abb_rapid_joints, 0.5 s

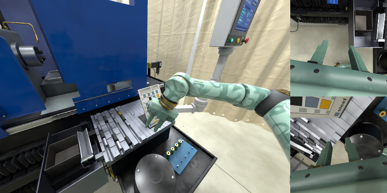R joints 113 60 -86 118 -102 85 -115, 505 -181 224, 12 41 -90, -49 -77 -41, 32. L joints 126 82 -58 135 152 -133 104, 410 338 378, 50 0 -87, 0 -100 0, 50. Torso joints 166. Base. Head -23 29. Camera 233 -35 542, 81 -34 -48, -39 -92 0
T_ROB_R: MoveAbsJ [112.6,59.8,-86.1,118.5,-101.8,85.2,-115.4], vmax, fine, tool0;
T_ROB_R: g_MoveTo 31.8;
T_ROB_L: MoveAbsJ [125.7,81.6,-58.5,135.1,152.3,-133.3,103.9], vmax, fine, tool0;
T_ROB_L: g_MoveTo 50.0;
Set_torso [166.3];
Set_base [0.0,0.0,0.0];
Set_head [-22.9,28.6];

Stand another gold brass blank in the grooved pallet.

T_ROB_R: MoveAbsJ [100.2,84.3,-84.0,110.5,-77.0,82.6,-124.0], vmax, fine, tool0;
T_ROB_L: MoveAbsJ [125.7,81.5,-58.5,135.1,152.3,-133.4,104.1], vmax, fine, tool0;
Set_base [0.0,0.1,0.0];
